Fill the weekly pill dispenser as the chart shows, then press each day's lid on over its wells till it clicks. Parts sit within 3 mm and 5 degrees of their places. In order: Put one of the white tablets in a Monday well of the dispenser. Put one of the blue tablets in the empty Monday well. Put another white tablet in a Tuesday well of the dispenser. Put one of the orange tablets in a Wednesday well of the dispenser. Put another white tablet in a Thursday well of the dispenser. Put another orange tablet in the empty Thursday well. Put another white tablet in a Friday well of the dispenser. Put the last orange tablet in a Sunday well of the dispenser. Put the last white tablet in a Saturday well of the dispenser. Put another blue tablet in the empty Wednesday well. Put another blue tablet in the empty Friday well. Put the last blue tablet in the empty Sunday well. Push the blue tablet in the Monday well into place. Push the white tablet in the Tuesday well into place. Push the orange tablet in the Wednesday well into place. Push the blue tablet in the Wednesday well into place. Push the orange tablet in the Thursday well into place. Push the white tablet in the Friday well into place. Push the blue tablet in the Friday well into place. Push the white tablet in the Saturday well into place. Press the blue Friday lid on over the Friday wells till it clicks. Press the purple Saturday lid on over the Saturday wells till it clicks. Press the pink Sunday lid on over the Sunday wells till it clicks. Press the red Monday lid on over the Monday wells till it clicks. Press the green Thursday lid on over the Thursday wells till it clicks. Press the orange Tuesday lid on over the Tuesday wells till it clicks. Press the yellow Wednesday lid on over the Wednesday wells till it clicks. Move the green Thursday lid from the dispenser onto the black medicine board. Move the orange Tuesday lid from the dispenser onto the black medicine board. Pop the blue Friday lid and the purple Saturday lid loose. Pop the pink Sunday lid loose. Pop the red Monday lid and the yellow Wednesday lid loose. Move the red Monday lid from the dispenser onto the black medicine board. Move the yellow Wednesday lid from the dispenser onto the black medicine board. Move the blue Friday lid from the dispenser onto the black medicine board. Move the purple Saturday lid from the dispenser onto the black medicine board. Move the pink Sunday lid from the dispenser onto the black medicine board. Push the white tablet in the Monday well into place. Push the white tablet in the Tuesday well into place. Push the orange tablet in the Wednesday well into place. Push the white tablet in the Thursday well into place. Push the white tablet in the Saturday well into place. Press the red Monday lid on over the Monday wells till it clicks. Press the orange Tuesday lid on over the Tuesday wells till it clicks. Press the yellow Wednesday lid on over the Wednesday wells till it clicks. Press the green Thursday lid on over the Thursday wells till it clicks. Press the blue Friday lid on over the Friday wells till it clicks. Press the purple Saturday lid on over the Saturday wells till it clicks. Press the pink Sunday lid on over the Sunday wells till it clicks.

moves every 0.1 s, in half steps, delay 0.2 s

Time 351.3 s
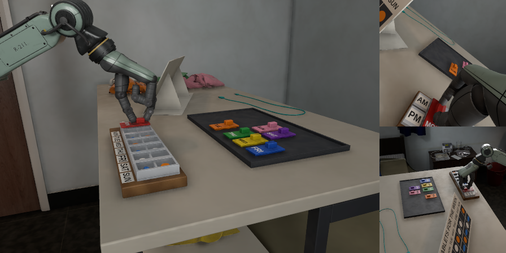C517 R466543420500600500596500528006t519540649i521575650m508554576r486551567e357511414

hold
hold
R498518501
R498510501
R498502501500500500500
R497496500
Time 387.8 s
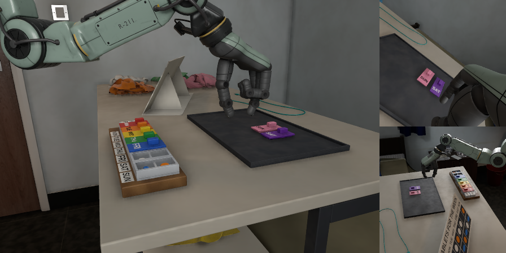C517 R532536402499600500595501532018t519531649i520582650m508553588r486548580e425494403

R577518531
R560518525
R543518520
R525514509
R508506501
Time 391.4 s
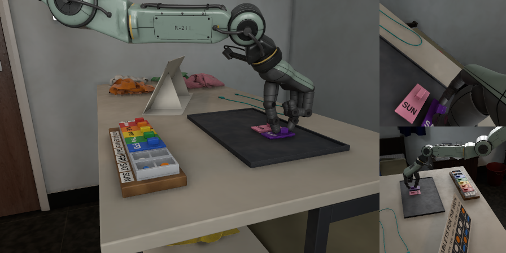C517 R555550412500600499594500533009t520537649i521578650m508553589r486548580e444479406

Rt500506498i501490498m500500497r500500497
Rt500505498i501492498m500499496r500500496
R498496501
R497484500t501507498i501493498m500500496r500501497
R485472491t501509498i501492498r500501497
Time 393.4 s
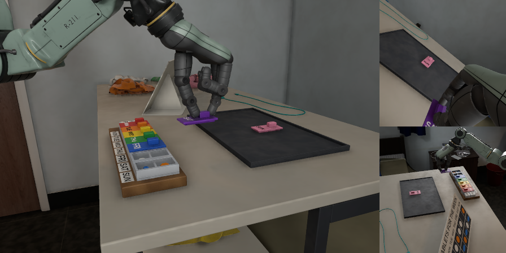C517 R498531379501600500594499533006t519539649i521575650m509554577r486552568e399506399

R442526464
R460530475
R479524486
R492512496
hold
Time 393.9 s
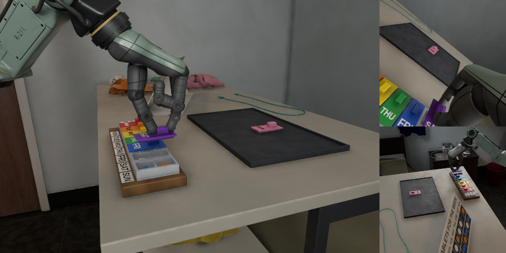C517 R484536371500600500595500532006t519539649i521575650m509554577r486552568e389509400

R500500500t503515495m500500499r500500499
hold
R499506498500502500500
R497520500500506500500
R496528501500508500500
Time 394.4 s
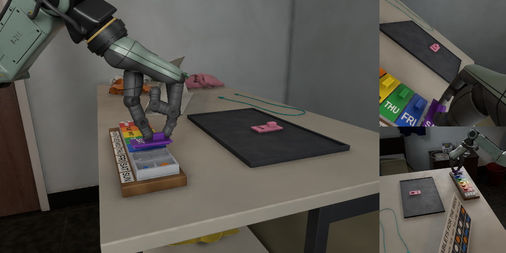C517 R483537370500600500595500532006t520539648i521575650m509554576r486552568e388509400

R497522500500506500500
R500514500
R500512500
R500514500
R500518500
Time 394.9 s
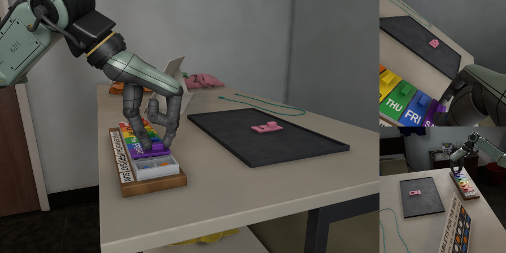C517 R483543370500600500596500528006t520539648i521575650m509554576r486552567e386509402

R500522500
R500526500
R500528500
hold
R498524501
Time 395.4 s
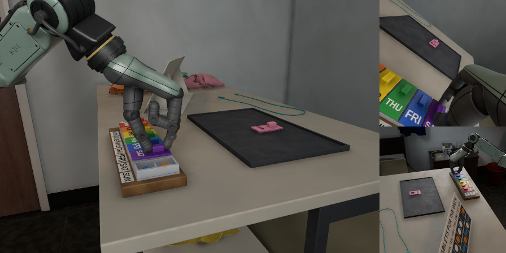C517 R483543370501600500596499528007t520538648i521574650m509554576r486552567e386509402

R498516501
R497506500
R497500500
R498496501
hold
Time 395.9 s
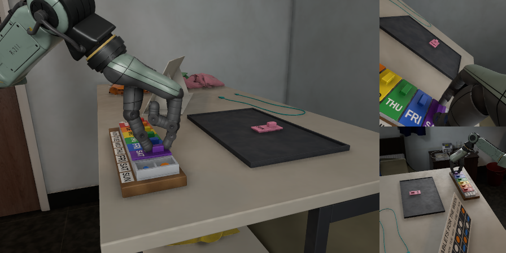C517 R483543370500600500596500528006t520539648i521574650m509554576r486552567e386509402

hold
Rt501512497i502488496
R500500500t501504499i501495499
Rt500499500i500501500
R498498501
R500488500i500501500
R502478503t500499500
R521472517t500497500i499502500
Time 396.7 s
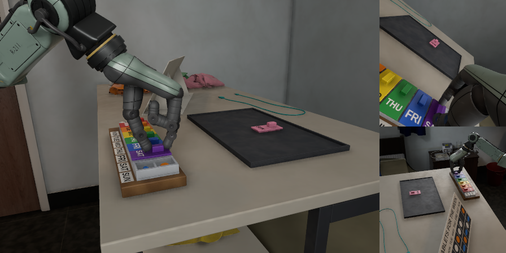C517 R483543370500600500596500528009t519537648i521577651m509554576r486552567e386509402

R541474534t500494500i499505500m500499506r500498505
R562476548500498500500m500499505r500499506
R575478558m499499509r500499506
R580482564m499500505r500499507
R582486566m499501505
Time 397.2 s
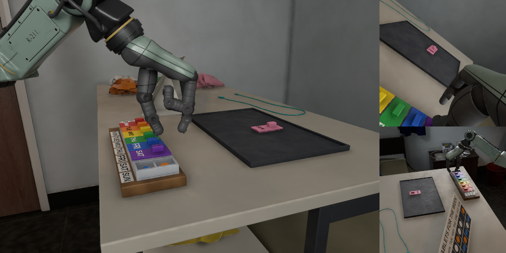C517 R496535380500600500596500529016t519532648i520581651m508553582r486550573e395507401

R582488566m500500503r500499505
R582490566m500500503
R582494566m500500503
R583496565500498497500
R583500565
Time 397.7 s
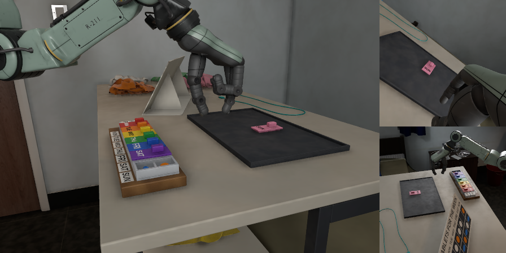C517 R519532398499600500596501529017t519532648i520582651m508552588r486549580e412501403

R582506566m500500501
R582512566
R580518564
R573526558
R562532548499498498500
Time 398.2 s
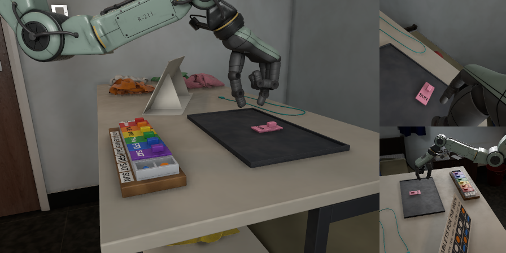C517 R539534415499600500595501530017t519532648i520582651m508552589r486549580e430491409

R544534534
R526530520
R511520507
hold
hold
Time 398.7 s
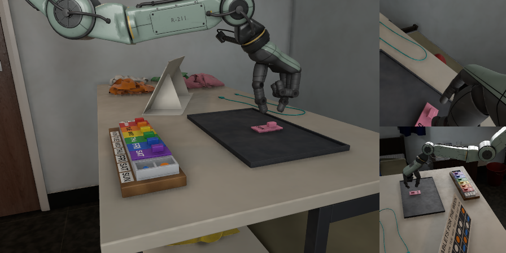C517 R552542425499600499595501531017t519532648i520582651m508552589r486549580e439483412

R499500498502500499500
hold
hold
R500516500
R498532501500502500500
